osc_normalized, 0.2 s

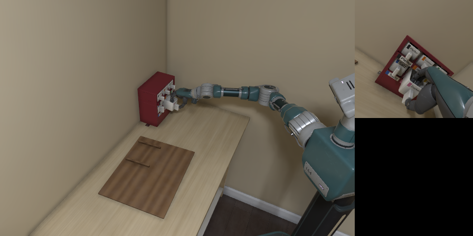R 459 -732 129, 32 -26 -91, 68 -61 41, 42, tips 15 17 125, 24 74 125, 6 74 126, -10 41 62, -22 40 55. Base. Camera 777 494 1050, -20 -75 -63, -97 24 2

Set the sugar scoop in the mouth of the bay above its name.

[0.000, 0.000, 0.000, 0.000, 0.000, 0.000, 0.16, 0.000, 0.000, 0.000, 0.000, 0.000, 0.000, 0.000, 0.000, 0.000, 0.000, 0.000, 0.000, 0.005, -0.006, 0.008, 0.000, 0.000, 0.000]
